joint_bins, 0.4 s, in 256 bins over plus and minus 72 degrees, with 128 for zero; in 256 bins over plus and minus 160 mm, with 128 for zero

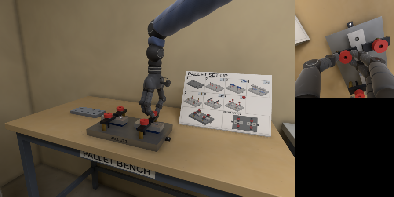R joints 88 70 -106 113 -73 -8 -9, 610 -492 963, 1 0 -100, -77 63 0, 27, tips 0 -26 176, 15 25 178, -15 24 178. Torso joints 866. Base. Camera -187 -543 1239, 96 10 -26, 10 -99 1

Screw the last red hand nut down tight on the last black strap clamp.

120 129 135 127 127 126 200 21 128 128 128 128 128 128 128 128 128 135 128 128 128
